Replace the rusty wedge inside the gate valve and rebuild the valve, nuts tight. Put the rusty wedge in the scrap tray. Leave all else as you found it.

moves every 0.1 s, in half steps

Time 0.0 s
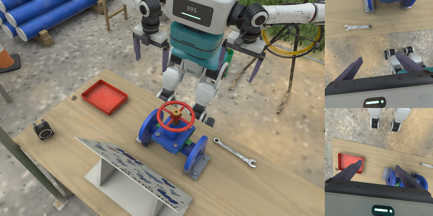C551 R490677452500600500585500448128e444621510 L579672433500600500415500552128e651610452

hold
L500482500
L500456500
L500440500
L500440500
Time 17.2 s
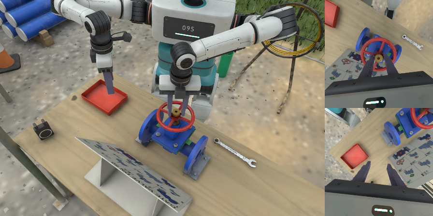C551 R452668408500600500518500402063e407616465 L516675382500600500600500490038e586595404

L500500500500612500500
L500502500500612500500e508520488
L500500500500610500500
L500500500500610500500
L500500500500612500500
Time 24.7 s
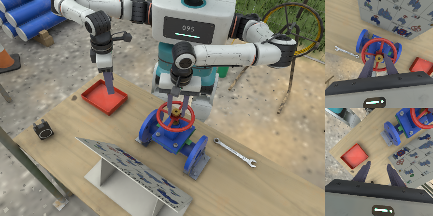C551 R453668408500600500518500402063e407616465 L516675382500600500402500520038e590612395

L500500500500604498500
L500500500500566500500
L500500500500524500463
hold
hold
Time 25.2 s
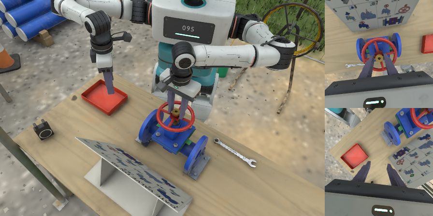C551 R452668408500600500518500402063e407616465 L516675382500600500418500557036e589614395

L500500500500498500500
hold
hold
L500500500500492500500
L500500500500450500500
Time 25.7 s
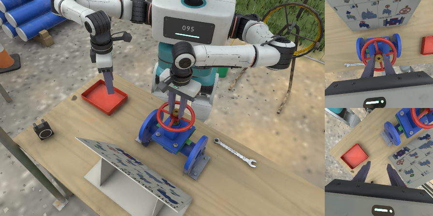C551 R452668408500600500518500402063e407616465 L516675382500600500413500550029e589614395

L500500500500406500500
L500500500500386500500e500478508
L500500500500382500500
L500500500500382500500
L500500500500382500500
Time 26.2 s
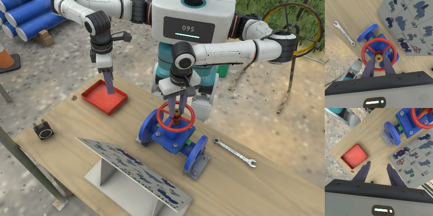C551 R452668408500600500518500402063e407616465 L516675382500600500415500448029e589609397

L500500500500380500500e500476510
L500500500498380500500
L500500498498382500500
L500500498498382500500
L500500498498382500500e496472514
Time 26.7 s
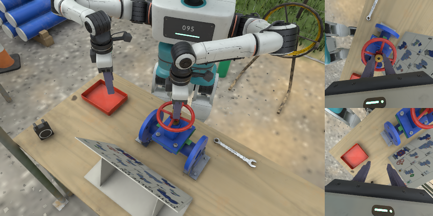C551 R453668408500600500518500402063e407616465 L516675382500600501510501401029e589604399

L500500498498382500500
L500500498498382500500
L500500498498382498500e490470520
L500500498498380498500
L502500498498380498500
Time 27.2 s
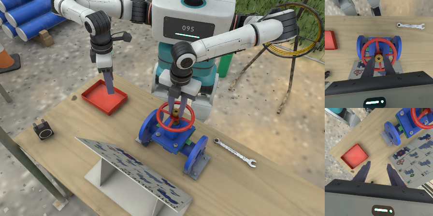C551 R452668408500600500518500402063e407616465 L515674382500600501594501466029e587596404

L502500498498382498500
L502500498500382498500e484468524
L502500500500382498500
L500500500500390498500
L500500500500432498500
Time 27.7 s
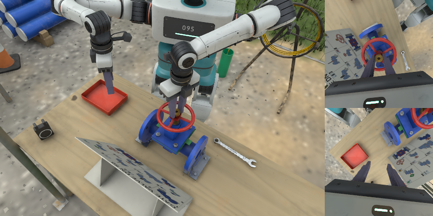C551 R452668408500600500518500402063e407616465 L516674382500600500576500565029e583588410

L500500500500476498500
hold
L502500500
L502500500500500500510
L502500500500500500508
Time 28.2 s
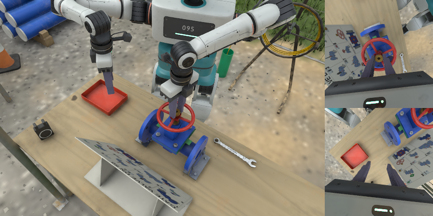C551 R452668408500600500518500402063e407616465 L516674382499600500573500568029e583588410

hold
hold
hold
hold
L500500500500508500500
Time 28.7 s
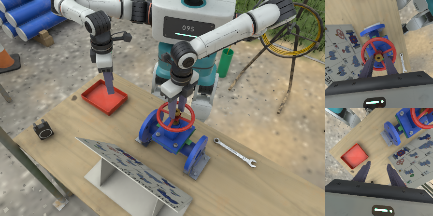C551 R452668408500600500518500402063e407616465 L516674382500600500574500567037e583588410

L500500500500548500500
L500500500500588500500
L500502500500606500500
L500500500500610500500e510524482
L500500500500612500500
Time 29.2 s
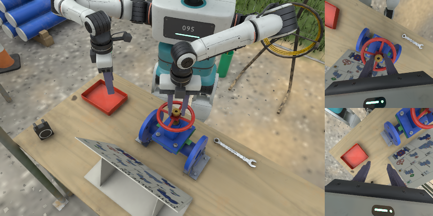C551 R453668408500600500518500402063e407616465 L516675382500600500600500498037e586593406

L498500500500612500500
L500500500500612500500
L500500500500610500500
L500500500500610500500e508520488
L500500500500612500500
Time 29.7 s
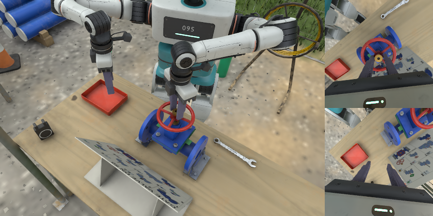C551 R452668408500600500518500402063e407616465 L516674382500600500548500412037e588600401

L500500500500612500500
L500502500500612500500
L500502500500610500500e504520490
L500500500500610500500
L500500500500612500500
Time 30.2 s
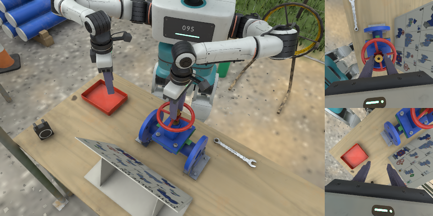C551 R452668408500600500518500402063e407616465 L516674382500600500438499421037e589606398

L500500500500612500500
L500500500500610500500e498514494
L500500500500610498500
L500500500500612498500
L500500500500612500500
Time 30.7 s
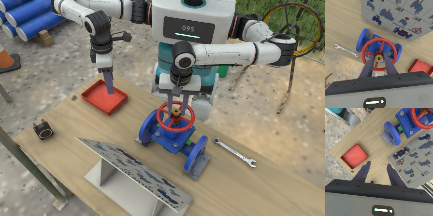C551 R452668408500600500518500402063e407616465 L516674382500600500401500515037e589612396

L500500500500612500500
L500500500500604500500e498510496
L498500500500564500500
L500502500500522500463
hold
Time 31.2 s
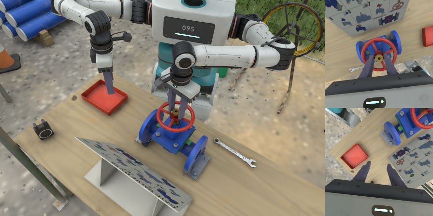C551 R452668408500600500518500402063e407616465 L516675382500600500427500569037e590615395

hold
hold
L500500500500492500500
L500500500500450500500
L500500500500406500500
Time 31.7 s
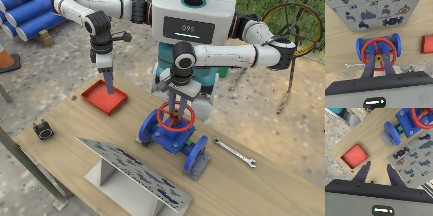C551 R452668408500600500518500402063e407616465 L516675382500600500417500556029e590614395

L500500500500388500500
L500498500500384500500e498478508
L500498500500384500500
L500500500500384500500
L500500500500384500500
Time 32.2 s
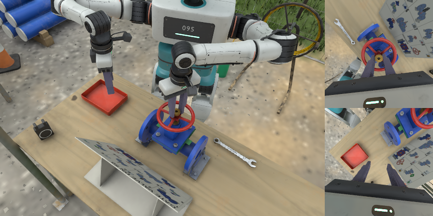C551 R452668408500600500518500402063e407616465 L516674382500600500417500444029e589609397

L500498500500384500500e498474510
L500498500500384500500
L500498500500382500500
L500498498500382500500
L500498498500384500500e496472516
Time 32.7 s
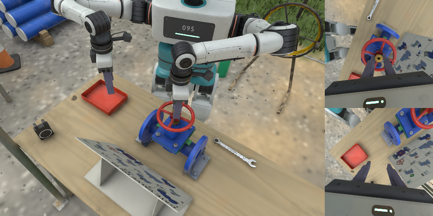C551 R453668408500600500518500402063e407616465 L516674382500600501513501401029e589604399

L500500500498384500500
L500500500498384500500
L500498498498384500500
L500498498500384500500
L500500498500384500500e488468520
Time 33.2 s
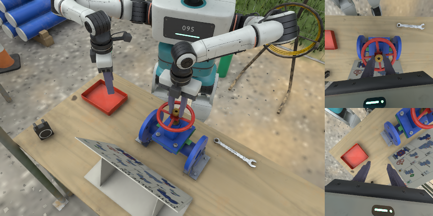C551 R452668408500600500518500402063e407616465 L516674382499600501594501466029e587597403

L500500500498384498500
L500500500498384498500
L502500500500384500500
L502500500500384500500
L500500500500384498500
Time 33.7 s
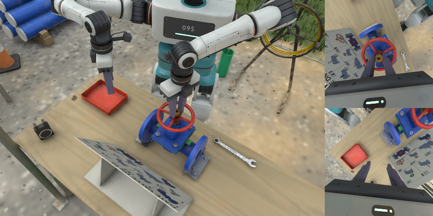C551 R453668408500600500518500402063e407616465 L516674382499600500573500569029e584589409

L500500500500384498500e474470530
L500500500500392500500
L500500500500432500500
L500498500500476500500
L500496500
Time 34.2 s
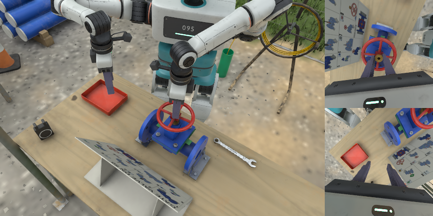C551 R452668408500600500518500402063e407616465 L516674382500600500517500598029e579584415

L500494500
L500494500
hold
hold
hold
L506472498
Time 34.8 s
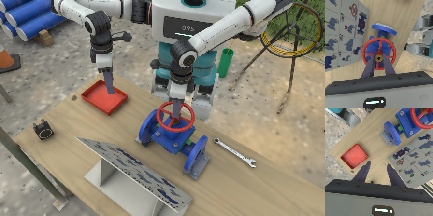C551 R452668408500600500518500402063e407616465 L516673382500600500518500598029e579583415

R506500498 L518448492
R538500485500498500500 L554464477
R574500469500496500500 L589500463e582514479
R599500456500494500500 L605526456e599536464
R611498452500494500500 L603542456e595548466
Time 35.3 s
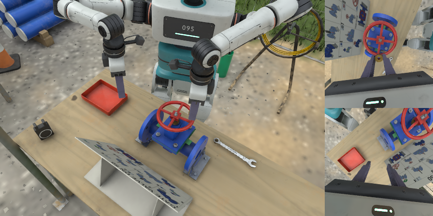C551 R466668402500600500521500402063e414613455 L533669374499600500518500598029e596585412

R611498454500492500500 L591558463e583556467
R613500454500492500500 L581574467e572562469
R613500452498494498500 L576584469e566568473
R613500452498494498500 L574586469e560568479
R613500452498492498500 L574584469e558570483
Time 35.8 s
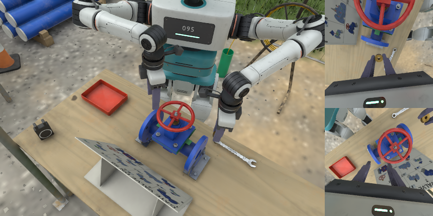C551 R497667389500600501527501404063e439609434 L555689365500600500518500598029e617603405

R609506456498492500500 L574584469e556574487
R579530467 L574586469e548570493
R544554479498498498500 L574586469e540560499
R516556490 L572584469e538564501
R502542498 L572584469e532558503
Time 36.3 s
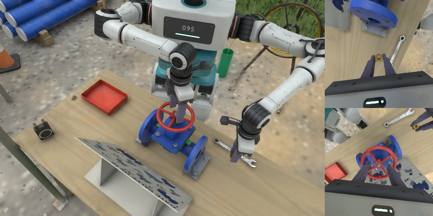C551 R516677382500600500531500405063e455613426 L576713356500600501518500598029e630621403

R500524500 L574586469
R500508500500500500500 L570584469
L550580479
L528574490
L510558496
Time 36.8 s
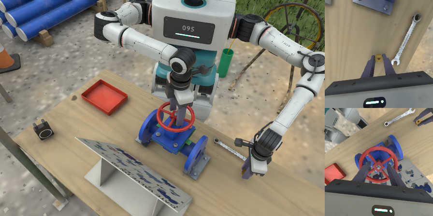C551 R516680382500600500531500405063e455614425 L591736350500600500518500598029e632634403

R498500500500500500460 L502540498
R498500500500500500460 L500520500
R500500500500500500460 L498506500
R500500500500500500460
R500500500500500500490
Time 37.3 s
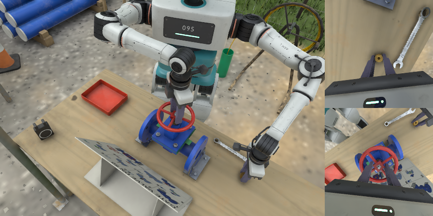C551 R516680382500600500531500405045e455614425 L591741350500600500518500598029e631637402

R500500500500500500490
R500494500500500500490
R500468500
R494440502
R466434513
R434448523
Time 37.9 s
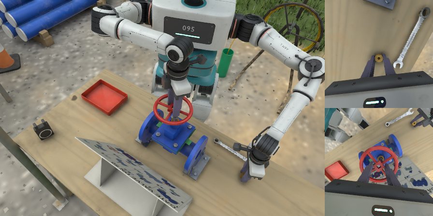C551 R511669383500600500531500405045e453610428 L591741350500600500518500598029e631637402

R412474529
R405500534
R406522532e415512543
R410538531e421518545
R414548531e427526545
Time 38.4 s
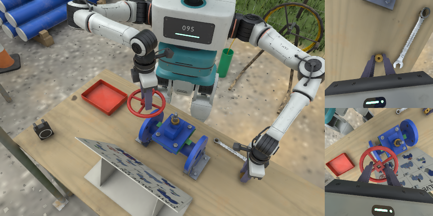C551 R488672391500600500531500405045e430612439 L591741350500600500518500598029e631637402

R416552529e433532545
R418554527e437534549
R418556527e443532551
R418554529
R418554529
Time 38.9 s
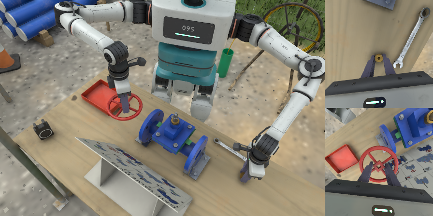C551 R463689400500600500531500405045e412621453 L591741350500600500518500598029e631637402

R418554529
R418554527
R418554527
R418554529
R420554529
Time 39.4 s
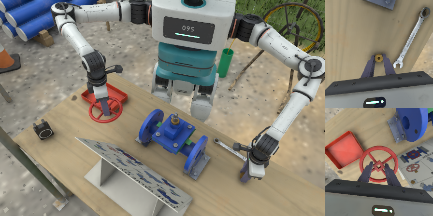C551 R440705408500600500531500405045e402631470 L591741350500600500518500598029e631637402

R418554527e479520560
R418554529e485518552
R418552527e487520552
R418554527e491516546
R418556529
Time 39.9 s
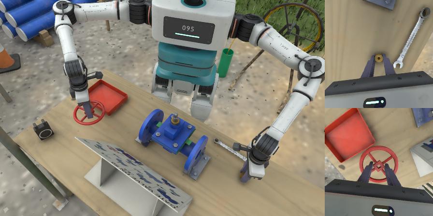C551 R418721415500600500531500405045e398636484 L591741350500600500518500598029e631637402

R418554527
R420554529
R424550527
R434542523 L500500500500500500516
R462522513
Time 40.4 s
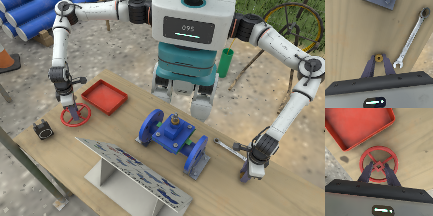C551 R398735422500600500531500405045e397640492 L591741350500600500518500598029e631636402

R488504504
hold
hold
hold
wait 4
R502496500
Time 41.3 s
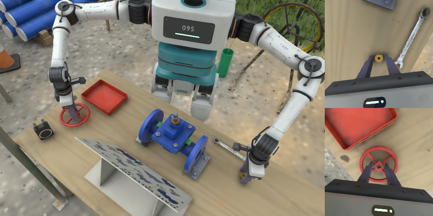C551 R397735422500600500531500405045e397640492 L591741350500600500518500598045e631636402

hold
hold
hold
R500516502 L498466502500508500500
R500532502 L492434506500522500478
R500530502 L478426514500558500500
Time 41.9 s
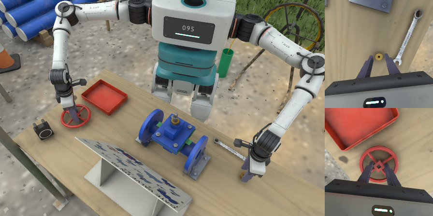C551 R398739423500600500531500405045e397641491 L590734350500600500525500597045e633633403

R500518500 L468436525500592500500
R500508500 L464448527500608500500e502476504
R500502500500500500516 L462456529500610500500e498478502
R500500500 L460460529502612500500e496484500
L462460529502612500500e494488498
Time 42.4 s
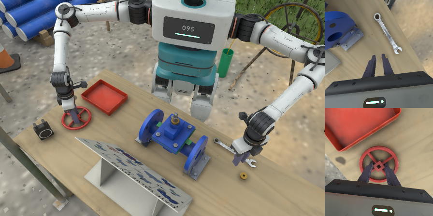C551 R398742423500600500531500405045e397642490 L580720357500600500594500533023e634627404

L460460527500612500500e492482498
L460462529500612500500
L460460529502612500500
L462460527502612500500
L462460527500612500500
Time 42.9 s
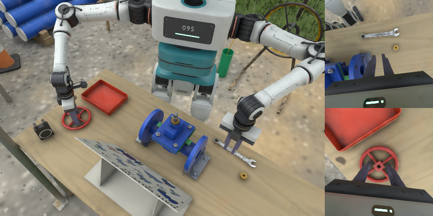C551 R398742423500600500531500405061e397642490 L570709365500600500575500433023e632623404

L460460529500612500500e486484496
Re500494500 L460460527502610500500e484484494
R500494500500502500500 L462462527502610500500e484486494
R504466498500506500500 L462466529502612500500e480488492
R514436498500516500463 L460470529500612500500e482492492
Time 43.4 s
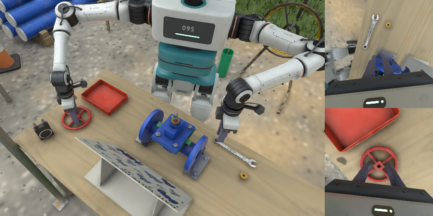C551 R398739423500600500529500404061e397641491 L559698373500600500478500402023e627619402

R538420489500550500500 L460476529500612500500e480496490
R562422483500586500500 L462486529502612500500e480498490
R576430477500602500500 L462492527502610500500e476500488
R578438477500608500500 L462494525500608500500e476502488
R578442477500608498500 L462498525500606500500e474504488
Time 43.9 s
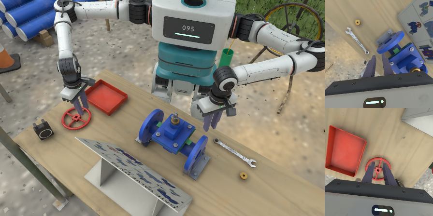C551 R414719418499600500455499411024e397637490 L549694380500600500405500470023e621619399

R580442479500608498500 L464502527502606500500e476508488
R578442479500608498500 L458508525502602500500e468512485
R578442477500608500500 L454514523500594500500e462508485
R578444477500608500500 L452522517500568500500
R578444479500608498500 L454526507500532500500
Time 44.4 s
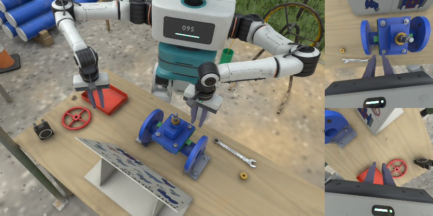C551 R433705412499600500402499481024e399631477 L538696386500600500414500550023e611621395

R574444479500604498500e519466450 L468522503500510502500
R568448481500596498500 L488510500
R550464487500568500500
R522486494500532500500
hold
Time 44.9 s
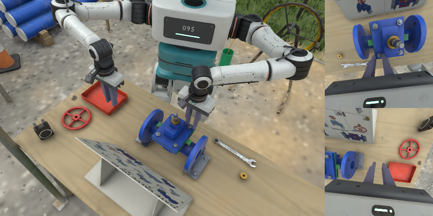C551 R450692408499600500418499558024e404625467 L533700387500600500418500558023e607623394

hold
L500500500
hold
hold
R498502500
hold
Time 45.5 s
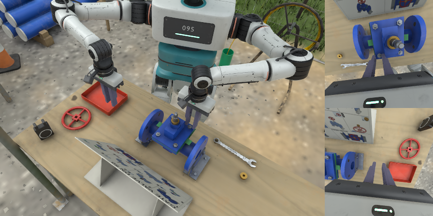C551 R450692408500600500419500558024e404625467 L533700387500600500418500558023e607623394

hold
L500502500
L498508500500502500500
L498516500500506500500
L498520500500506500500
L498518502500506500500
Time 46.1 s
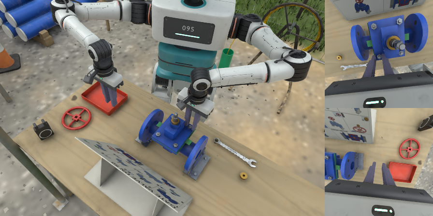C551 R450692408500600500419500558024e404625467 L532703387500600500420500560023e607625394

L498510500
L500504500500502500477
hold
hold
hold
